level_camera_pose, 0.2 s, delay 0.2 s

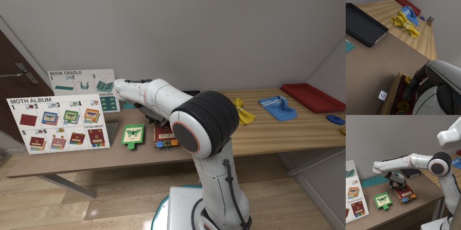R -79 535 467, 0 100 3, 100 0 0, 13, tips 25 42 155, 25 90 155, 9 62 93, -14 58 83, -31 58 75. Base. Camera 594, 0 70 71, 100 0 0
R480634367500600503600500500013t500500500i500500500m500500500r500500500l500500500 B500500500

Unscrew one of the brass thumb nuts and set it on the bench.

R480635367500600501591501458000t501513496i501492497m500500506r500499505l501499504
